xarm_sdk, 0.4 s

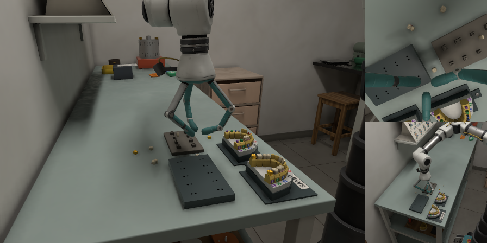R 487 -16 50, -3 5 -100, -80 -60 -1, 20, tips 0 -17 168, 14 8 167, -14 8 167. Base. Camera 606 518 311, -15 -92 -36, -99 16 -1
arm.set_servo_cartesian([487.0, -16.1, 50.5, -179.5, 3.2, -53.3])
arm.set_gripper_position(96)
arm.move_thumb(0.0, -16.6, 167.8)
arm.move_index(13.8, 7.9, 167.1)
arm.move_middle(-13.9, 8.4, 166.9)
base.move(0.0, 0.0, 0.0)

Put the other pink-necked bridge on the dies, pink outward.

arm.set_servo_cartesian([542.8, -20.9, 41.2, -178.5, 0.6, -3.2])
arm.move_index(13.6, 7.6, 167.2)
arm.move_middle(-14.1, 8.4, 167.1)
